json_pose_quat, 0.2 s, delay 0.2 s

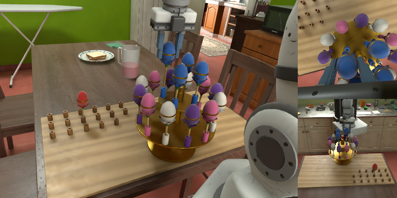R 432 -211 340, 8 -6 -99, -57 -82 0, 40. Base. Camera 77 297 535, 55 -68 -49, -75 -66 7
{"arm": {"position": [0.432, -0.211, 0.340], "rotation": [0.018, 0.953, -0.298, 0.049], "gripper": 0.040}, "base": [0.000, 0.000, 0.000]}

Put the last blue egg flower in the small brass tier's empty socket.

{"arm": {"position": [0.433, -0.211, 0.331], "rotation": [0.022, 0.953, -0.298, 0.049], "gripper": 0.035}}
